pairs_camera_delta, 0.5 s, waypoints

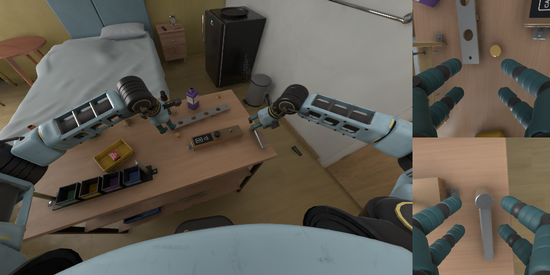R 237 -61 628, -10 24 97, 97 -19 15, 40, tips 19 -28 131, 19 28 131, -19 28 131, -19 -28 131. L -157 -68 557, 7 16 98, 33 93 -18, 41, tips 19 28 131, 19 -28 131, -19 -28 131, -19 28 131. Base. Camera 567, 0 -57 -82

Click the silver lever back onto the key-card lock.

R: position x=+4 y=+24 z=+40 rotation rx=+0.8 ry=-2.2 rz=-4.1 grip=-1 thumb thumb_x=+0 thumb_y=+0 thumb_z=+0 index index_x=+0 index_y=+0 index_z=+0 middle middle_x=+0 middle_y=+0 middle_z=+0 ring ring_x=+0 ring_y=+0 ring_z=+0 | L: position x=+0 y=+0 z=+0 grip=+1 thumb thumb_x=+0 thumb_y=+0 thumb_z=-1 index index_x=+0 index_y=+0 index_z=+0 middle middle_x=+0 middle_y=+0 middle_z=+0 ring ring_x=+0 ring_y=+0 ring_z=+0 | base forward=+0 left=+0 turn_left=+0.0
